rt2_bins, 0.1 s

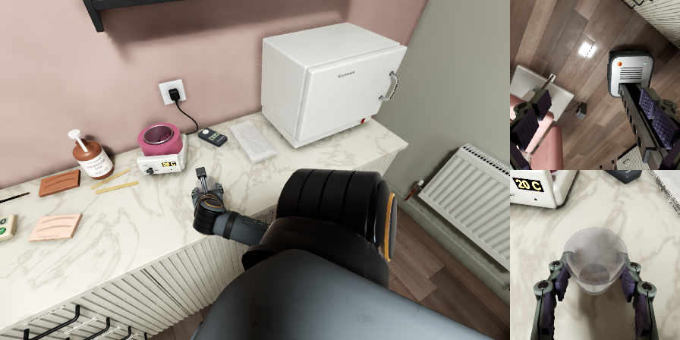R 433 -401 890, 56 -60 -57, -73 -68 0, 55. L 402 338 1171, 0 0 -100, 0 -100 0, 106. Camera 89 -69 1490, 31 -59 -74, -89 -46 0

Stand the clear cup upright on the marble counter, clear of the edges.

0 128 127 128 128 128 128 132 128 128 128 128 128 128 0
